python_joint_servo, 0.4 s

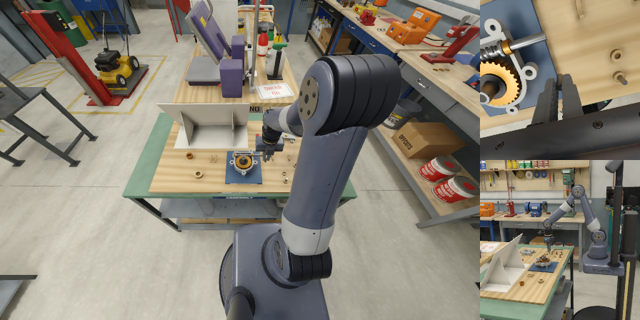R joints -5 30 100 0 50 5, 451 33 122, 0 -1 -100, 0 -100 1, 8. Torso joints 539. Base. Head 0 54. Camera 14 154 714, 58 0 -81, 0 -100 0
arm.servo_j([-0.087, 0.518, 1.752, -0.006, 0.873, 0.093])
arm.gripper.move(0.008)
torso.move(0.539)
base.move(0.000, 0.000, 0.000)
head.move(0.002, 0.948)

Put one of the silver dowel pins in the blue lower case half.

arm.servo_j([-0.195, 0.579, 1.709, 0.002, 0.856, 0.196])
arm.gripper.move(0.000)
